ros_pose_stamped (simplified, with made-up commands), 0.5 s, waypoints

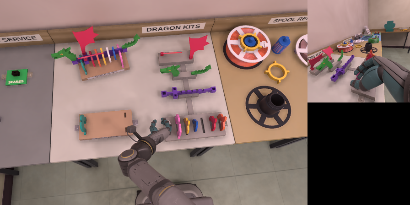R 451 71 143, 76 -1 -65, -1 -100 0, 14, tips 12 26 105, 18 53 106, 3 53 105. Base. Camera 213 139 981, 35 -6 -93, -11 -99 3
pose: {position: {x: 0.4508, y: 0.0713, z: 0.1427}, orientation: {x: 0.909, y: -0.004, z: 0.416, w: 0.002}}
gripper: {position: 0.0144}
thumb: {thumb_x: 0.0124, thumb_y: 0.0259, thumb_z: 0.1047}
index: {index_x: 0.0181, index_y: 0.0529, index_z: 0.1055}
middle: {middle_x: 0.0031, middle_y: 0.0528, middle_z: 0.1050}
base: {forward: 0.0000, left: 0.0000, turn_left: 0.000}

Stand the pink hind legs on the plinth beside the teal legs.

pose: {position: {x: 0.4471, y: -0.0103, z: 0.1091}, orientation: {x: 0.907, y: 0.000, z: 0.422, w: 0.001}}
gripper: {position: 0.0143}
thumb: {thumb_x: 0.0128, thumb_y: 0.0255, thumb_z: 0.1047}
index: {index_x: 0.0181, index_y: 0.0528, index_z: 0.1055}
base: {forward: 0.0002, left: -0.0002, turn_left: 0.000}
